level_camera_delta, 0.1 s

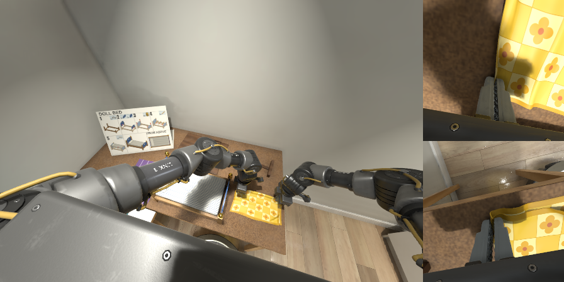R 367 801 251, 0 100 0, -27 0 -96, 5. L 163 803 308, 0 100 0, -27 0 -96, 2. Base. Camera 818, 0 77 64, 100 0 0

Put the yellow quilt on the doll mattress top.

R500499499499500500502 L500500500500500500498 B500500500
